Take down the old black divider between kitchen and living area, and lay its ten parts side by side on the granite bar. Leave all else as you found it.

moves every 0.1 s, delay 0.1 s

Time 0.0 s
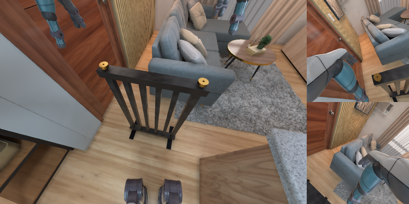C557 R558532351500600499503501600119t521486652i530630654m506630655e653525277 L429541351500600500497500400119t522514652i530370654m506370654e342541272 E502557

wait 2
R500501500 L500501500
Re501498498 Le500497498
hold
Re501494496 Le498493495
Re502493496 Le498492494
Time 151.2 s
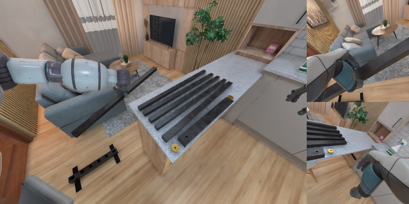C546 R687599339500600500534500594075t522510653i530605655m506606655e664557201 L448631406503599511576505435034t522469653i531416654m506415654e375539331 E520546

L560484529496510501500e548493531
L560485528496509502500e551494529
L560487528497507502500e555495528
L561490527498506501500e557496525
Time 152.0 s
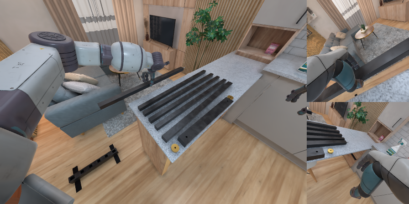C546 R687600340500600500534500594075t522510653i530605655m506606655e663557201 L495624427500600499562499422034t522469653i531416654m506415654e416537350 E520546

L563499523
L564501522
L563502522
L560506520
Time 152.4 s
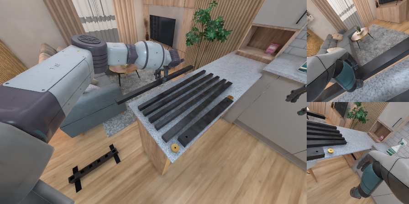C546 R687600339500600500534500594075t522510653i530605655m506606655e663557201 L521624437500600498561499421034t522469653i531416654m506415654e445541354 E520546

L553511517
L538516512
L520520507
L506521503
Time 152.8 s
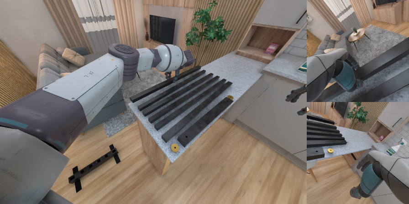C546 R687600339500600500534500594075t522510653i530605655m506606655e663557201 L544630444499600498561499421034t522469653i531416654m506415654e476550349 E520546

L499519501
L498511501
hold
hold
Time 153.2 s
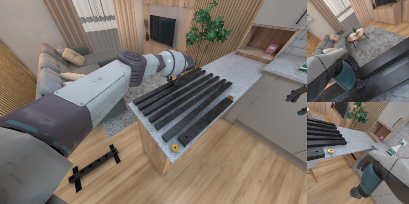C546 R687599340500600500534500594075t522510653i530605655m506606655e664557201 L546635445500600500561500421034t522469653i531416654m506415654e479553349 E520546

hold
L498505500t502471491i499518495m501510497
Lt500490498i500506499m500503499
Lt500501500i500499500m500499500
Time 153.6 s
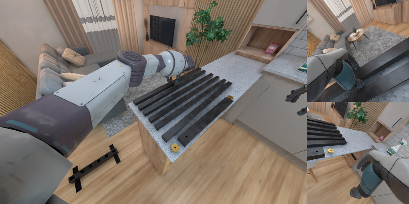C546 R687600340500600500534500594075t522510653i530605655m506606655e663557201 L545635445500600500561500421034t522470653i530416654m506415654e478553349 E520546

hold
L499505500i500499500m500499500
Lt500500499i500499500m500499500
Lt500502500i500497500m500497500
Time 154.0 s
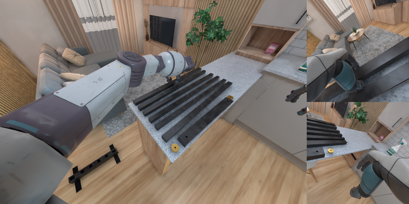C546 R687600340500600500534500594075t522510653i530605655m506606655e663557201 L545636445500600500561500421038t522472653i531414654m506414654e478553348 E520546

Lt500506500i500494500m500494500
Lm500496500
Lt499505500i499498500
L500499500
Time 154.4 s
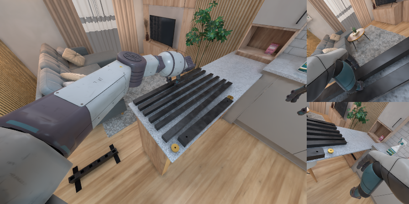C546 R687599340500600500534500594075t522510653i530605655m506606655e663557201 L545636445500600500561500421047t522476653i531408655m506409654e478553348 E520546

L501490500
L501478500
L500466500t500499500
L499460499t500498500
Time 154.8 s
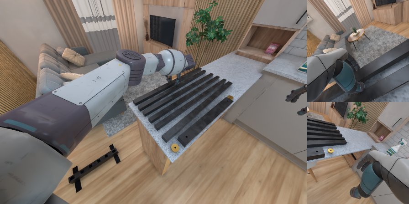C546 R687600340500600500534500594075t522510653i530605655m506606655e663557201 L545631445500600500561500421049t521478653i530409654m506409654e476549349 E520546

L499456500t500497500
L500459501
L501467500
L500477500
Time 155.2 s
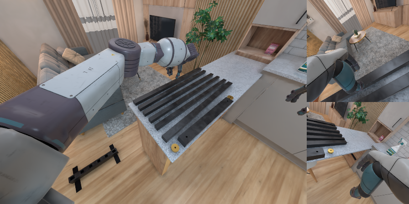C546 R687599340500600500534500594075t522510653i530605655m506606655e664557201 L545613445500600500561500421046t522475653i530409654m506409654e474540351 E520546

L500489500
L500496501
hold
L500500500
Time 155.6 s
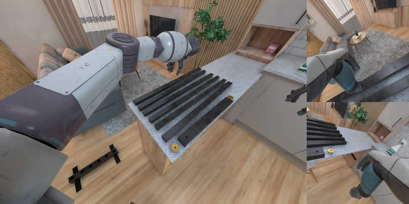C546 R687600340500600500534500594075t522510653i530605655m506606655e663557201 L545609445500600500561500421046t522475653i530409654m506409654e473538351 E520546

B500500501
B499502505
B497505513
B494509524
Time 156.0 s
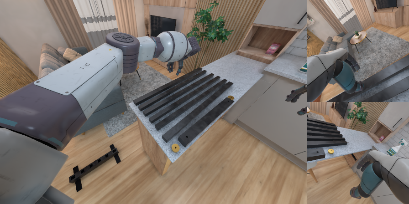C546 R687600340500600500534500594075t521510653i530605655m506606655e663557201 L545609445499600500561500421046t522475653i530409654m506409654e473538351 E520546

B491513534
B489517544
B487520552
B485523560
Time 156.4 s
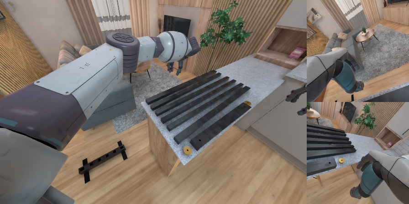C546 R687600340500600500534500594075t521510653i530605655m506606655e664557198 L545609445499600500562500421046t522475653i530409654m506409654e477538351 E520546

B482525566
B481527572
B480529577
B479530581
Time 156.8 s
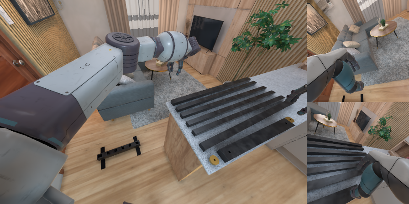C546 R687600340500600500534500594075t521510653i530605655m506606655e663557201 L545609445500600500561500421046t522475653i530409654m506409654e473538351 E520546

B477531584
B477531585
B478531584
B478531582
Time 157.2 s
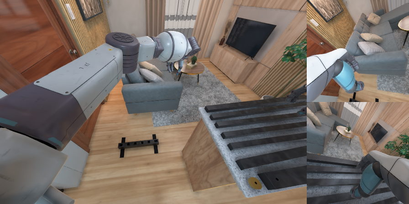C546 R687599340500600500534500594075t521510653i530605655m506606655e664557201 L545609445500600500561500421046t522475653i530409654m506409654e473538350 E520546

B479530580
B480528576
B482526571
B483525565
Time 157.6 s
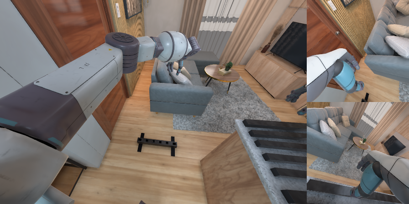C546 R687599339500600500534500594075t522510653i530605655m506606655e664557201 L545609445500600500561500421046t522475653i530409654m506409654e473538350 E520546

B485522558
B487519550
B490515541
B493512531
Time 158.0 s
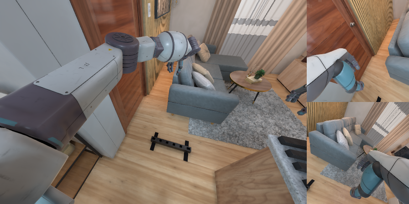C546 R687599340500600500534500594075t522510653i530605655m506606655e665557199 L545609445500600500561500421046t522475653i530409654m506409654e477538351 E520546

B495508521
B497504511
hold
hold
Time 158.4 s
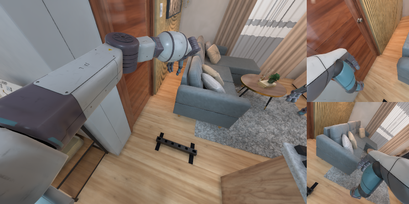C546 R687599340500600500534500594075t522510653i530605655m506606655e664557201 L545609445500600500561500421046t522475653i530409654m506409654e473538351 E520546

hold
hold
hold
hold
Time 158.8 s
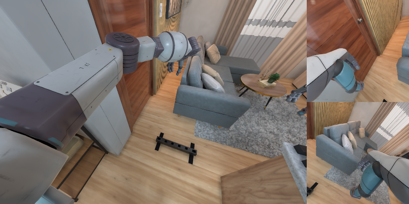C546 R687600339500600500534500594075t522510653i530605655m506606655e663557201 L545609445500600500561500421046t522475653i530409654m506409654e473538350 E520546

hold
hold
R499501500 L500502500499499499500t500501500i500499500m500499500
R494504502t500499500i500501500m500501500 L496511500496496495500t500504500i500495500m500496500
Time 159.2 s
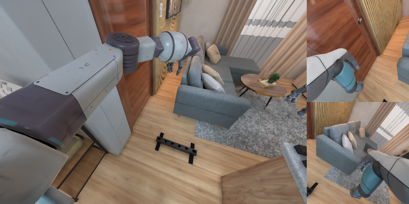C546 R687600340500600500534500594075t521510653i530605655m506606655e663557201 L545609445500600500562500421046t522475653i530409654m506409654e473538351 E520546

R487507504 L492522500492492490500t500508500i500492500m500492500
R478512508 L490537499486487482500t500511500i500490500m500490500
R472515510 L490548496481483475500t500512500i500489500m500489500
R465520512 L494554491478479471500m500492500
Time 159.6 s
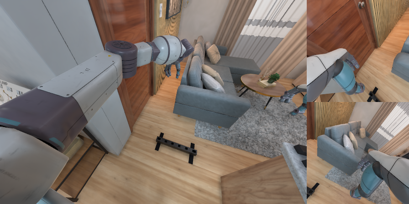C546 R679604342500600500534500594076t521510653i530606655m506606655e663559203 L543623443525595483571470436067t521486653i530398655m506398654e469548351 E520546

R460522513 L500554488477477469500
R457523514 L505551484477476468500
R458524514e497510513 L508548483477476467500
R458526513 L511543482477475468500
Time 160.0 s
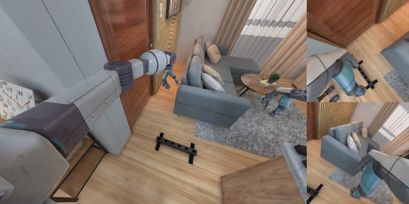C546 R661614348500600500534500594076t521510653i530606655m506606655e662564207 L547643436570566472562425476076t521490653i530394655m506394654e463566349 E520546

R460527513 L512540481477474469500
R461530513 L513536480476474470500
R463532512 L510534481475474470500
R464534511 L508530481474474471500
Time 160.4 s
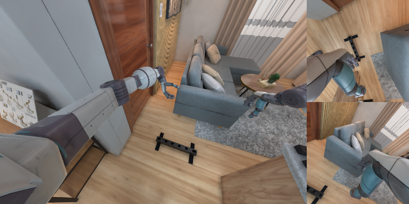C546 R647624352500600500534500594076t521510653i530606655m506606655e660569212 L552655430595528486530406518076t521490653i530394655m506394654e456582345 E520546

R466535511500501500500 L505528480474474473500
R468538510e490520517 L502526480472474474500
R469540510e490519515 L499525480471474475500
R473542509 L496524480469474476500
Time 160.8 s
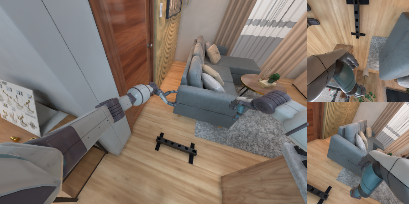C546 R633639357500600499535501594076t521510653i530606655m506606655e656577219 L555665423598492519482418555076t521490653i530394655m506394654e446604335 E520546

R475544508 L493523478468475477500
R478545507 L490522477467476478500
R480546506 L488520476466477479500
R483547506e487522510 L487518475465478480500
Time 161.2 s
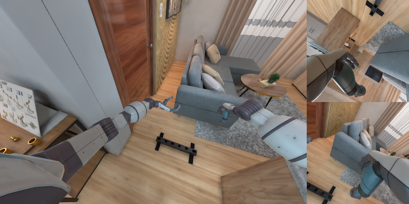C546 R622660360500600499535501594076t521510653i530606655m506606655e650590226 L550676416576484563436467569076t521490653i530394655m506394654e434629313 E520546

R485548505e486521509 L487517473464480481500
R488549504e485522508 L487515472462482481500
R490549503e484523507 L488513471461483482500
R491551503e484523507 L491514470460484483500
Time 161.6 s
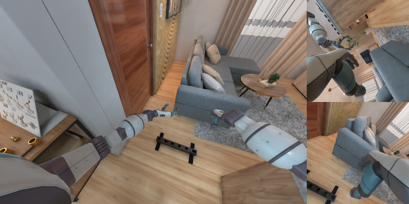C546 R617678362500600499535501594076t521510653i530606655m506607655e645596229 L544682407556505582418514555076t521490653i530394655m506394654e427639298 E520546

R493550503e483523507 L493514472460485485500
R495551502e482523506 L496517475459486486500
R494551502e481523507 L498520478459487488500
R493551502e479523508 L502527481459486490500
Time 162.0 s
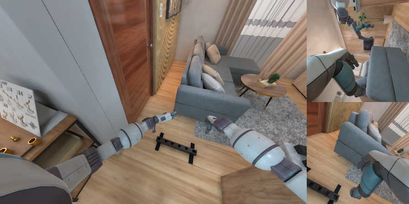C546 R614698363500600499535501594076t521510653i530606655m506607655e638606233 L541691396543544579417553515076t521490653i530394655m506394654e419644285 E520546

R494550503e477522509 L504534487459485493500
R495551503501501500500e476522510 L507544492459483496500
R495551503e475522511 L507551497460480499500
R494550502e473522511 L508559500461477503500
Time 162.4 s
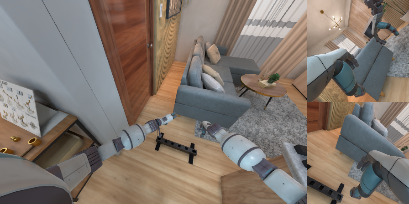C546 R611720365499600499535501594076t521510653i530606655m506607655e629615237 L542708391532580550425554462076t521490653i530394655m506394654e419643286 E520546

R494546502e472520512 L508559503464474506500
R496539502e475517511 L507556505469473509500
R497533501e478514510 L504552504474473511500
R498523501e483510508 L502539505482476512500
